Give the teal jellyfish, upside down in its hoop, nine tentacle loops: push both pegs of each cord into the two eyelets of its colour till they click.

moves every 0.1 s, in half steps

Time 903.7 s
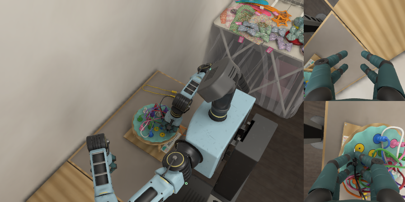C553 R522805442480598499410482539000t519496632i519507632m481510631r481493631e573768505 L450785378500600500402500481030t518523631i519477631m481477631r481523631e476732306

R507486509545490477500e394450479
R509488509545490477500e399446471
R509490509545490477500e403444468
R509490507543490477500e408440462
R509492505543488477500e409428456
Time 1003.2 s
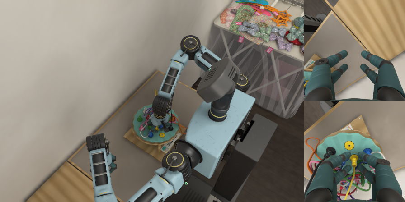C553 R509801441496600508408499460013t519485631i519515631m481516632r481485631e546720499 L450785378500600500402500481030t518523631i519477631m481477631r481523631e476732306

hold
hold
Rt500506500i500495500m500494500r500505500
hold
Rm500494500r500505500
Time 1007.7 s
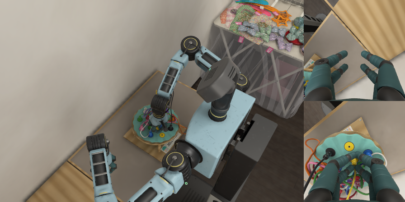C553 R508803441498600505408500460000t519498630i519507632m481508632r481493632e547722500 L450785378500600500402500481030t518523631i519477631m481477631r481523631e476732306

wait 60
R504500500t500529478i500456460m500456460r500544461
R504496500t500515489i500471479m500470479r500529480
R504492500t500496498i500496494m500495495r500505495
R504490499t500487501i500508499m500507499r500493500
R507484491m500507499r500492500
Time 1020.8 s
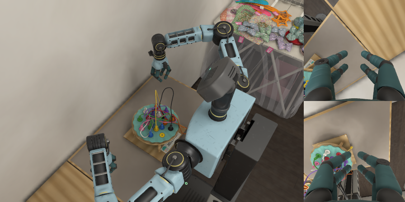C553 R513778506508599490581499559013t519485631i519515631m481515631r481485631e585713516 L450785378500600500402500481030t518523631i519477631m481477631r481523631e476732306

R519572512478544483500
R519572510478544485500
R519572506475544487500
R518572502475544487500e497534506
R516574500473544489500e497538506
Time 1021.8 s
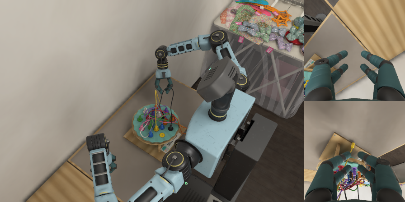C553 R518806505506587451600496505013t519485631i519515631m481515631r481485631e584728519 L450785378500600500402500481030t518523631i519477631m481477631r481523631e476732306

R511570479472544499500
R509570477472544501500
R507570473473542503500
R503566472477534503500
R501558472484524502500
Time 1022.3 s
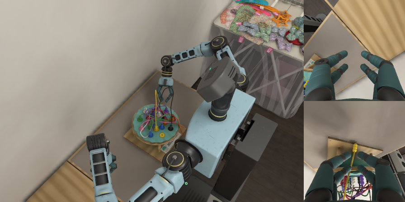C553 R519819500491577437598495479014t519485631i519515631m481515631r481485631e588737519 L450785378500600500402500481030t518523631i519477631m481477631r481523631e476732306

R500540480
hold
hold
R502502498
hold
hold
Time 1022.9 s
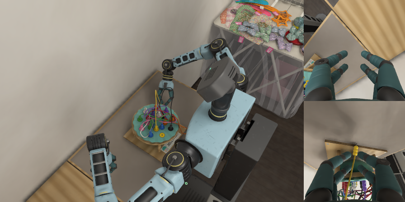C553 R519823498488575435597494476014t519485631i519515631m481515631r481485631e588740519 L450785378500600500402500481030t518523631i519477631m481477631r481523631e476732306

R500512496500504500500
R499524490500506502500
R500532486
R500534484
R502530486
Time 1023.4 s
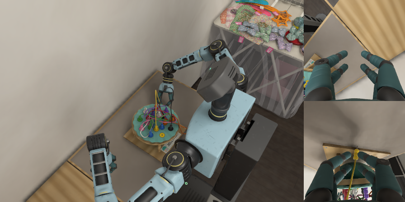C553 R518828496486575435596495473014t519485631i519515631m481515631r481485631e587742518 L450785378500600500402500481030t518523631i519477631m481477631r481523631e476732306

R502526486
R501518490
R503512492
R502508496
hold
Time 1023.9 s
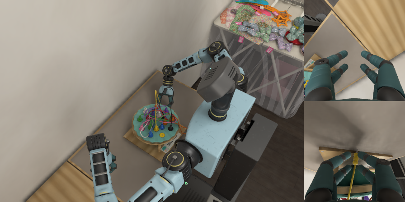C553 R518831494486575435596495473014t519485631i519515631m481515631r481485631e586744518 L450785378500600500402500481030t518523631i519477631m481477631r481523631e476732306

hold
Rt500506500i500495500m500496500r500505500
hold
Rt500506500i500495500m500496500r500505500
Rt500506500i500495500m500495500r500506500
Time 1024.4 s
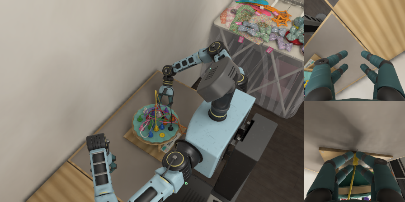C553 R518832494486575435596495473003t519491631i519511631m481512631r481489631e586744518 L450785378500600500402500481030t518523631i519477631m481477631r481523631e476732306

Rt500505500i500495500r500505500
Rt500506500i500495500m500495500r500505500
Rt500506500i500495500m500501500r500506500
Ri500494499m500500499r500507499
R502500498i500492499m500500499r500508499
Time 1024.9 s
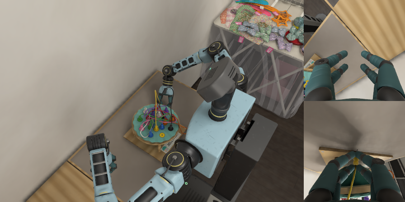C553 R518831494486575435596495473000t519496633i519509633m481512632r481494632e586744518 L450785378500600500402500481030t518523631i519477631m481477631r481523631e476732306

Rt500505498i500495498m500496499r500504498
R502496500t500509495i500487494m500488496r500510495
R505480507t500510495m500487496r500510495
R506460515504500499500
R509430523514494498500i500486494m500487495r500512494e519448508
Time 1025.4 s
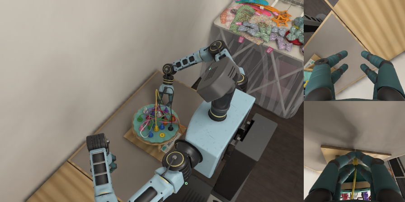C553 R519829495486575436596495473000t519497632i519508633m481512632r481494632e587743518 L450785378500600500402500481030t518523631i519477631m481477631r481523631e476732306

R509406527525488497500t500510495i500485493m500486494r500513493
R507388525535484496500t500511494i500484492m500485493r500515492
R504380519541480497500t500512494i500482491m500483493r500516492
R502378514543480497500t500513494i500481491m500482492r500517491
R501378508543478497500t500513493i500480489m500481491r500519490
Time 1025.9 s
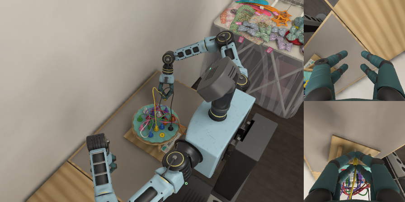C553 R520807500493589454599499483000t519497632i519508633m481511632r481494632e593729519 L450785378500600500402500481030t518523631i519477631m481477631r481523631e476732306

R501386506538480499500t500514492i500479488m500480490r500520489
R501400504534482498500t500515492i500478488m500479490r500521488
R502430502t500515492i500476487m500478489r500522488
Rt500516491i500475486m500476488r500523486
Rt500517491i500474485m500475487r500524486
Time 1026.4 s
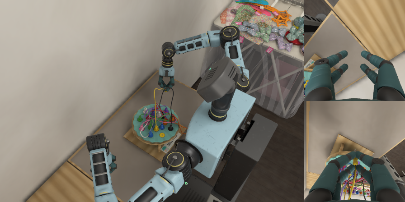C553 R520792501497595470600500492000t519498632i519508632m481511632r481494632e596721518 L450785378500600500402500481030t518523631i519477631m481477631r481523631e476732306

R502494500502498500500t500518490i500473484m500474486r500525484
Ri500472483m500473485r500527483
Rt500519489i500471482m500472484
Rt500520488i500470481m500471483r500529481
Ri500469480m500470482
Rt500521487i500468479m500469481r500531479
Rt500522486i500467478m500468480r500531478
Ri500466477m500467479r500532477
hold
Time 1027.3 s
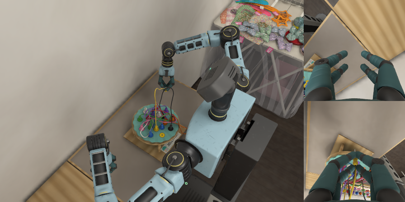C553 R520792501498596471600500492000t519498631i519508632m481511632r481495632e596721518 L450785378500600500402500481030t518523631i519477631m481477631r481523631e476732306

hold
hold
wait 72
R500478498502494500500
R496456498506486501500e486478496
R492428497510474499500e483466494
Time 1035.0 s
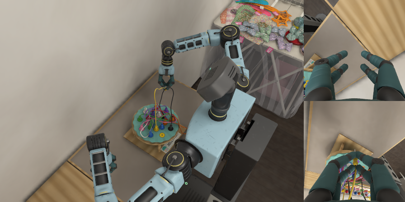C553 R519788501499596472600500496000t519498631i519508632m481511632r481495632e595720518 L450785378500600500402500481030t518523631i519477631m481477631r481523631e476732306

R489412495512464499500e475456491
R485406490512456499500e471458490
R486408486512454501500
R484416484512452501500
R484424484512452503500
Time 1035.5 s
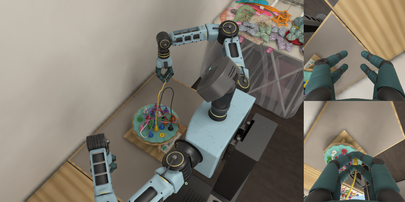C553 R516771500505598481597500525000t519498631i519508632m481511632r481495632e591712517 L450785378500600500402500481030t518523631i519477631m481477631r481523631e476732306

R484434482512450503500
R484440480512450503500
R483446476509450505500
R481450472509450505500
R480454465507450505500
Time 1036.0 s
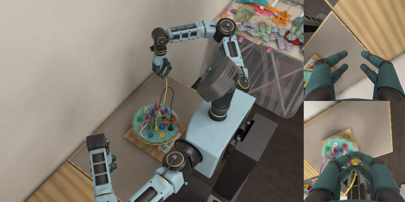C553 R512760496507599490583500555000t519498631i519508632m481511632r481495632e585707514 L450785378500600500402500481030t518523631i519477631m481477631r481523631e476732306

R479458459507450507500e470474484
R480462453507452507500
R478464449507452507500
R478466447505450507500
R479470445505450507500
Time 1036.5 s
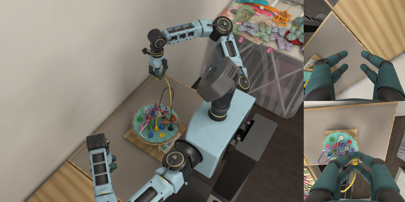C553 R508753487505600497561500580000t519498631i519508632m481511632r481495632e579702511 L450785378500600500402500481030t518523631i519477631m481477631r481523631e476732306

R479472443503450506500
R481476441503450506500
R483478441501450506500
R483482443501450506500
R485486446500450504500e470488482
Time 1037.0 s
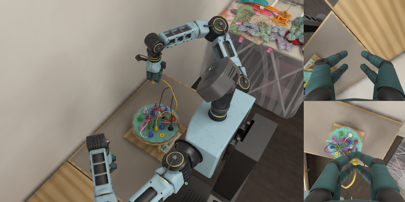C553 R503749476501600500531500595000t519498631i519508632m481511632r481495632e573700508 L450785378500600500402500481030t518523631i519477631m481477631r481523631e476732306

R486490448500450504500
R490494448500450502500
R492498451500452502500
R496498463500464500500
hold
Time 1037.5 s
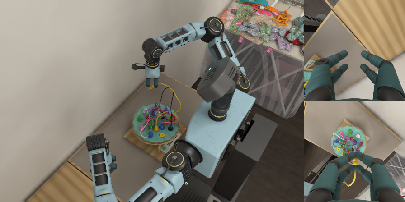C553 R501748467500600501501499600000t519498631i519508632m481511632r481495632e567698505 L450785378500600500402500481030t518523631i519477631m481477631r481523631e476732306

hold
hold
hold
hold
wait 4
R502500484500484502500
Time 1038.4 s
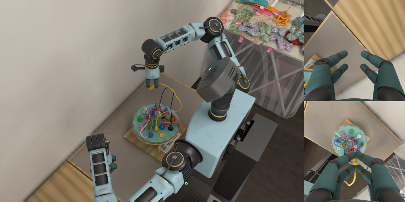C553 R501748466500600500499500600000t519498631i519508632m481511632r481495632e567699505 L450785378500600500402500481030t518523631i519477631m481477631r481523631e476732306

R500500468500470502500
R499500456500456500500
R500500450500452500500
R502500448500450500500
R504502448498450500500
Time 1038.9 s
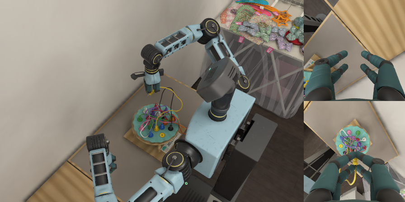C553 R500748457500600501470499596000t519498631i519508632m481511632r481495632e562699503 L450785378500600500402500481030t518523631i519477631m481477631r481523631e476732306

R506502448498450500500
R508502451498450500500e476498483
R508500451500450500500
R510500451500450500500
R512502451500450500500
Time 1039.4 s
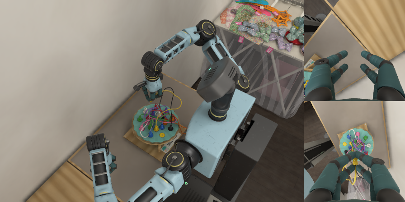C553 R501749448500600500441500580000t519498631i519508632m481511632r481495632e558699500 L450785378500600500402500481030t518523631i519477631m481477631r481523631e476732306

R514502453500448500500
R518502456498448500500
R519502458498448500500
R521504460500450500500
R523506464500450500500
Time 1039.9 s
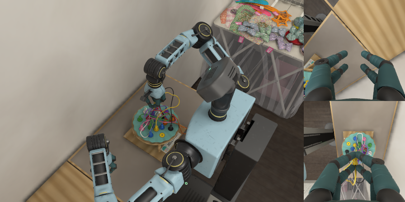C553 R504749439500600500417500556000t519498631i519508632m481511632r481495632e554700497 L450785378500600500402500481030t518523631i519477631m481477631r481523631e476732306

R524512467502450500500
R526518469504450499500e483506488
R528526469506450497500e482504486
R528534469508450497500
R530542471513452496500
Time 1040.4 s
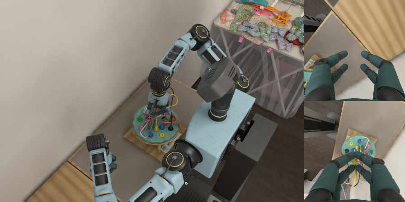C553 R508753434501600504404500528000t519498631i519508632m481511632r481495632e550701495 L450785378500600500402500481030t518523631i519477631m481477631r481523631e476732306

R529548473514452498500
R531556474516452498500
R531560474518454498500
R531562478520456500500
R528558481518462500500
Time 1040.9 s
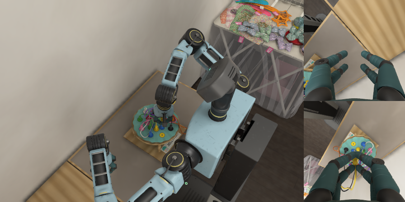C553 R513765428499599517400500494000t519498631i519508632m481511632r481495632e544703490 L450785378500600500402500481030t518523631i519477631m481477631r481523631e476732306

R524542487512472501500
hold
hold
hold
hold
hold
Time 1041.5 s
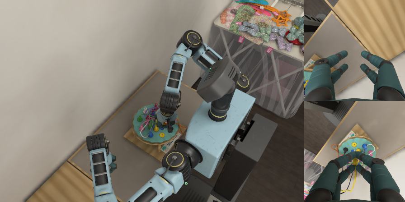C553 R516769427497598520401500485000t519498631i519508632m481511632r481495632e542704487 L450785378500600500402500481030t518523631i519477631m481477631r481523631e476732306

hold
hold
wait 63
R502524502512500501500
R501550504524500503500
R501582508533500506500r500532478e460502435
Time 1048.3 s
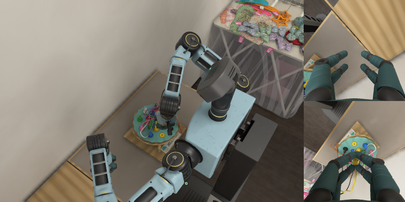C553 R515772427497597524401500485000t519498631i519508632m481511632r481495632e540704485 L450785378500600500402500481030t518523631i519477631m481477631r481523631e476732306

R501602512539500507500
R502610516537500507500
R501608522533500506500
R501594526524498505500
R500578530514498504500
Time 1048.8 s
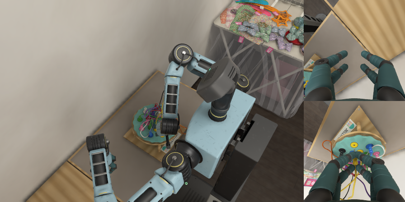C553 R515792431494588547401501485000t519498631i519508632m481511632r481495632e532708472 L450785378500600500402500481030t518523631i519477631m481477631r481523631e475732306

R500558530
R501540528
R502524520
hold
hold
